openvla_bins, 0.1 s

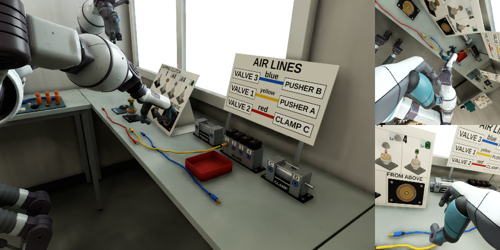R -120 -8 1007, -8 78 62, 98 -3 17, 36, tips 23 19 140, 23 97 142, 8 54 93. L -283 -388 969, 33 33 -89, -1 -94 -35, 25, tips 21 -35 153, 30 -81 155, 6 -81 155. Camera 1320, 0 -93 -37

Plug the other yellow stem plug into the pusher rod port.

115 132 139 129 107 118 77 128 128 128 128 128 128 128 128 128 128 128 128 128 128 128 54 128 128 128 128 128 128 128 128 128
